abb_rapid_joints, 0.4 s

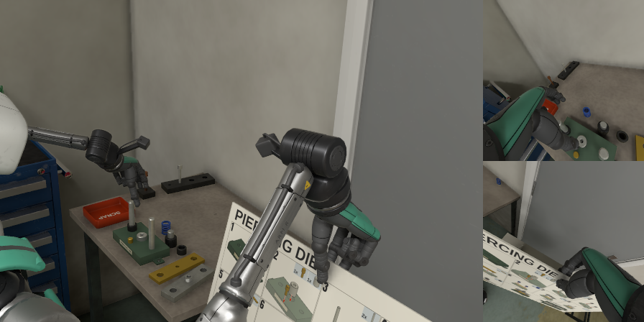R joints 112 76 -64 90 87 -106 12, 443 -439 403, -18 -1 -98, 98 2 -18, 0, tips 15 39 124, 24 49 125, 6 52 124, -10 43 56, -22 42 51. L joints 112 74 -113 113 49 -71 108, 544 359 149, 26 -16 -95, -59 -80 -3, 81, tips 15 0 125, 24 -94 126, 6 -98 125, -10 -40 66, -22 -39 59. Torso joints 259. Base. Camera -98 -944 907, 55 73 -42, 81 -58 4
T_ROB_R: MoveAbsJ [111.6,75.6,-63.6,89.9,87.3,-105.5,12.1], vmax, fine, tool0;
T_ROB_R: g_MoveTo 0.0;
T_ROB_R: Set_thumb [15.4,38.7,124.1];
T_ROB_R: Set_index [24.2,49.4,125.4];
T_ROB_R: Set_middle [6.4,51.7,124.4];
T_ROB_R: Set_ring [-10.2,42.8,56.1];
T_ROB_R: Set_little [-21.9,41.8,50.7];
T_ROB_L: MoveAbsJ [112.2,73.9,-112.8,113.3,49.3,-70.8,108.3], vmax, fine, tool0;
T_ROB_L: g_MoveTo 81.3;
T_ROB_L: Set_thumb [15.1,-0.1,124.9];
T_ROB_L: Set_index [23.7,-94.4,125.5];
T_ROB_L: Set_middle [6.5,-98.4,125.5];
T_ROB_L: Set_ring [-9.9,-40.3,66.2];
T_ROB_L: Set_little [-21.7,-39.2,59.3];
Set_torso [258.6];
Set_base [0.0,0.0,0.0];

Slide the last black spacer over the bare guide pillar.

T_ROB_R: MoveAbsJ [111.8,75.3,-63.6,89.6,87.2,-105.8,12.1], vmax, fine, tool0;
T_ROB_R: Set_thumb [24.6,74.0,104.8];
T_ROB_R: Set_index [16.3,26.8,112.6];
T_ROB_R: Set_middle [4.6,37.4,116.5];
T_ROB_R: Set_ring [-10.6,42.3,55.9];
T_ROB_R: Set_little [-21.3,41.0,51.4];
T_ROB_L: MoveAbsJ [113.2,64.1,-114.4,107.9,53.8,-70.5,104.1], vmax, fine, tool0;
T_ROB_L: g_MoveTo 46.4;
T_ROB_L: Set_thumb [15.1,-18.7,124.7];
T_ROB_L: Set_index [23.7,-75.2,125.5];
T_ROB_L: Set_middle [6.4,-79.0,125.5];
T_ROB_L: Set_ring [-10.0,-40.2,65.9];
T_ROB_L: Set_little [-21.4,-39.2,59.4];
Set_base [0.1,0.2,0.0];
